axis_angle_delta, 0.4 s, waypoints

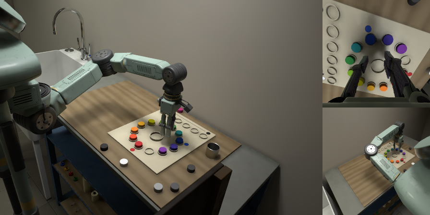R 626 -310 78, 2 -1 -100, -96 -27 -2, 42. Base. Camera -29 -851 678, 64 58 -51, 71 -70 9

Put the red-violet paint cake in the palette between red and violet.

position: 12.8 7.6 0.0; rotation: 0.07 -0.36 -0.93 8.9
base: 0.0 0.0 0.0
